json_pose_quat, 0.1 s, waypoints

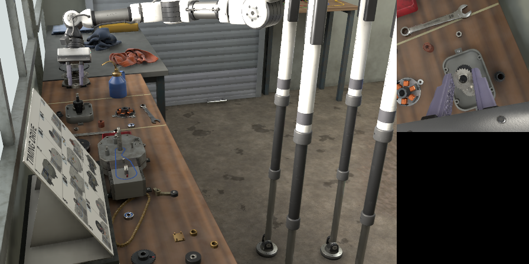R 877 -87 132, -4 47 -88, 100 9 0, 27. Base. Camera 491 1485 690, -3 -90 -43, -100 3 0
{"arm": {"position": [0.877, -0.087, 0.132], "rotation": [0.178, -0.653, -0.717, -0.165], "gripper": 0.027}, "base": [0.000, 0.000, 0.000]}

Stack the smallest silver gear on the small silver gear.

{"arm": {"position": [0.881, -0.108, 0.107], "rotation": [0.177, -0.656, -0.715, -0.166], "gripper": 0.000}}
